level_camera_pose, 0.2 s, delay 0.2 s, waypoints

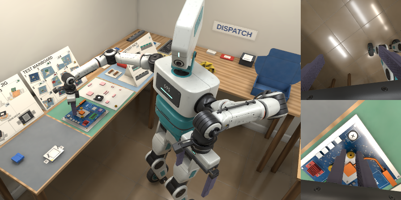R -433 1090 1158, 0 100 0, -25 0 97, 23. L 181 730 471, 0 100 0, -54 0 84, 128. Base. Camera 1146, 3 64 77, 100 -5 0
R392773539500600500475500597023 L545683368500600500446500584128 B500500500

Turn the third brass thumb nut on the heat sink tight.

R392772539500600500476500597000
